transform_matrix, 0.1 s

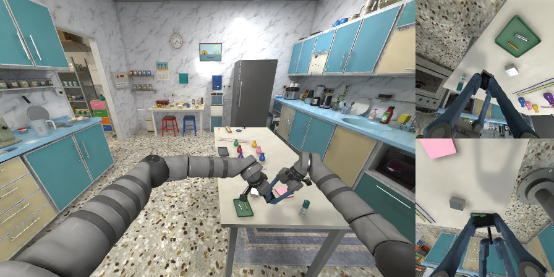R 684 -158 909, 2 43 -90, -90 -39 -20, 39. L 654 -123 939, 37 -41 -83, 73 69 -1, 18. Camera 110 23 1461, 88 22 -41, 24 -97 0
right matrix: 0.438 -0.899 0.016 0.684 -0.814 -0.389 0.432 -0.158 -0.382 -0.203 -0.902 0.909; gripper: 0.039
left matrix: -0.576 0.728 0.373 0.654 0.602 0.686 -0.409 -0.123 -0.554 -0.011 -0.833 0.939; gripper: 0.018

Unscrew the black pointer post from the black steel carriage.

right matrix: 0.438 -0.899 0.017 0.684 -0.813 -0.389 0.433 -0.158 -0.383 -0.203 -0.901 0.911; gripper: 0.030
left matrix: -0.027 0.927 0.374 0.654 0.892 0.191 -0.411 -0.123 -0.452 0.323 -0.831 0.939
